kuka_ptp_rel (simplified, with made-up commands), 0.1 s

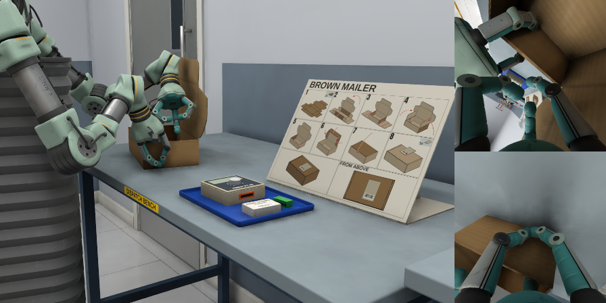R joints 21 9 -45 115 57 -122 -62, 435 -5 825, 36 22 -91, -86 44 -24, 3, tips 0 -4 146, 5 4 148, -16 9 146. L joints 38 14 -31 96 104 -116 -22, 491 4 917, -2 -63 -78, 29 74 -61, 10, tips 0 0 147, 17 -9 108, -17 -10 109. Torso joints 424. Base. Camera 188 -1342 1125, 32 93 -20, 95 -32 0

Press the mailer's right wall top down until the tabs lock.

R: GRIP(0.0)
R: SET_thumb({thumb_x 0.0, thumb_y -17.0, thumb_z 7.0})
R: SET_index({index_x 19.0, index_y 11.0, index_z 11.0})
R: SET_middle({middle_x -13.0, middle_y 7.0, middle_z 8.0})
L: GRIP(10.2)
